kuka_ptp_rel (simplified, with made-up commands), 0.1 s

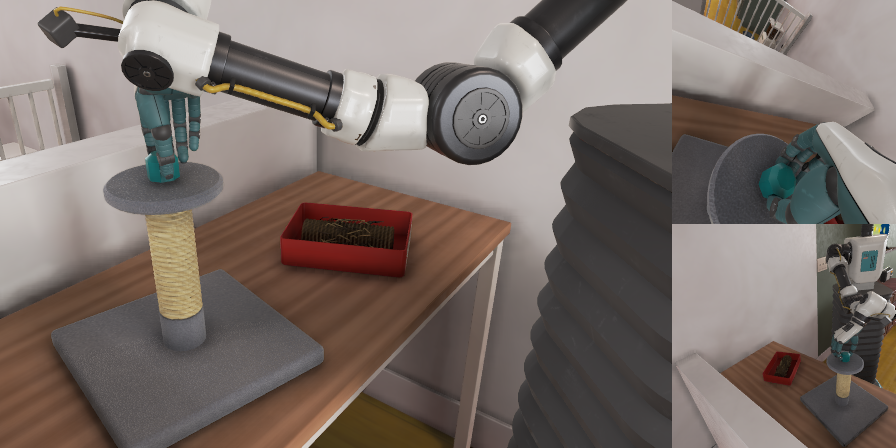R joints 43 -9 67 -43 -98 69, 585 -258 300, 1 1 -100, 27 -96 0, 30, tips 13 24 124, 21 69 126, 4 68 125, -12 64 122, -27 66 110. Torso joints 437. Base. Camera 455 419 536, -12 -89 -44, -99 12 1

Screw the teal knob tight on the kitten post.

PTP_REL {A1 3.28, A2 0.16, A3 -6.30, A4 0.81, A5 -2.96, A6 9.03}
GRIP(14.4)
SET_thumb({thumb_x 0.6, thumb_y -1.1, thumb_z 0.0})
